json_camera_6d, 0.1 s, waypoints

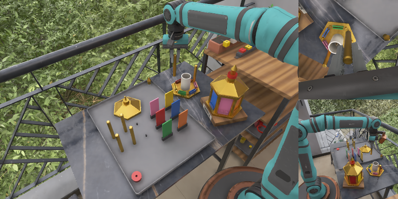R 125 -193 911, 7 70 71, -99 -3 14, 15. Camera 1479, -8 -70 -71
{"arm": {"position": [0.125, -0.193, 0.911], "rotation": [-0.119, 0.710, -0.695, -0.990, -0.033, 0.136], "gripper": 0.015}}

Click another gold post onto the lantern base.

{"arm": {"position": [0.181, -0.234, 1.003], "rotation": [-0.111, 0.707, -0.698, -0.991, -0.027, 0.130], "gripper": 0.000}}
